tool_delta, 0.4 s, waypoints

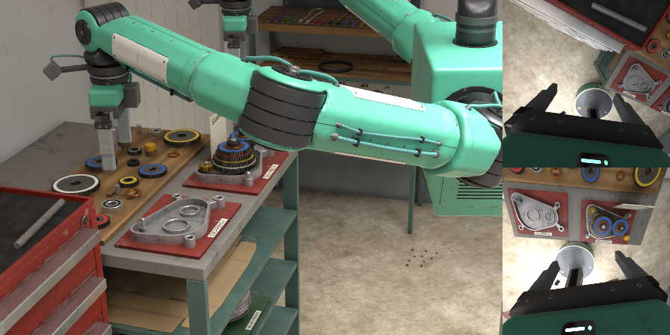R -45 539 1785, 0 100 0, 8 0 100, 110. L -242 530 1304, 0 100 0, 8 0 100, 110. Base. Camera 836, -1 40 92, 100 3 0

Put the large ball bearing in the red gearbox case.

R500501500500500500500 L500501500500500500500 B480401643
